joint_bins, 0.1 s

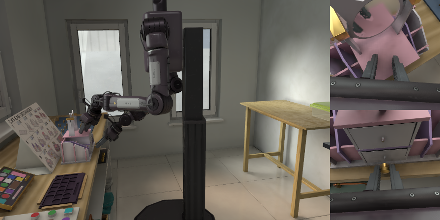R joints -21 -7 -30 83 23 -13 -8, 414 3 776, 76 14 -64, 18 -98 0, 18. L joints -5 11 -32 101 -1 -54 12, 478 26 870, 55 -25 -80, -41 -91 0, 29. Torso joints 851. Base. Camera 41 1260 1251, 0 -97 -22, -100 1 -3

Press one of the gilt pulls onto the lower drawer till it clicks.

128 128 128 128 128 128 128 1 128 128 128 128 128 128 128 67 128 128 128 128
